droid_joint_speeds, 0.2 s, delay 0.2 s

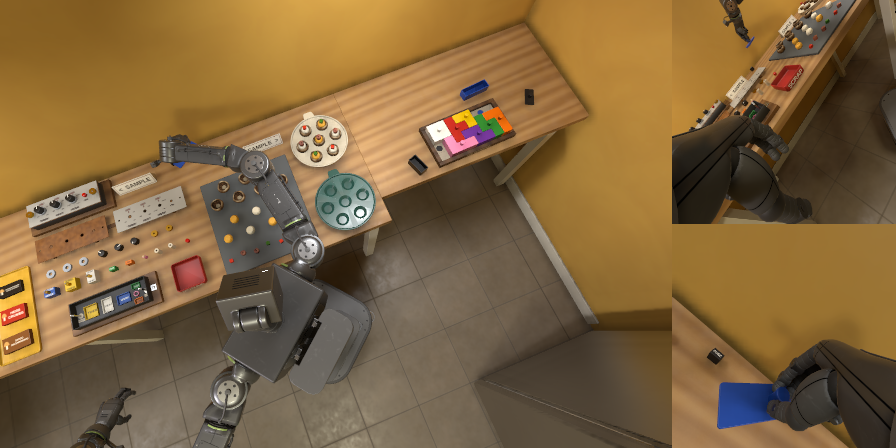R joints 96 35 -96 57 62 -74 66, 703 -335 974, 0 0 -100, 77 -64 0, 7, tips 13 29 104, 18 50 106, 3 49 105, -7 27 56, -16 28 53. L joints 101 104 -93 105 -59 79 120, 355 452 971, 0 0 -100, -49 87 0, 53, tips 13 -7 105, 18 -73 106, 3 -73 105, -7 -28 56, -16 -28 52. Torso joints 658. Base. Camera -151 -76 2175, 18 -22 -96, -88 -48 -5

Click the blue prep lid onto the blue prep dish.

[0.00, -0.02, 0.00, -0.02, 0.00, 0.00, 0.00, 1.00, 0.000, 0.000, 0.000, 0.000, 0.000, 0.000, 0.000, 0.000, 0.000, 0.000, 0.000, 0.000, 0.000, 0.000, 0.000, 0.00, -0.01, -0.01, -0.03, 0.01, 0.00, -0.02, 0.34, 0.000, 0.000, 0.000, 0.000, 0.000, 0.000, 0.000, 0.000, 0.000, 0.000, 0.000, 0.000, 0.000, 0.000, 0.000, 0.000, -0.072, -0.137, -0.16]
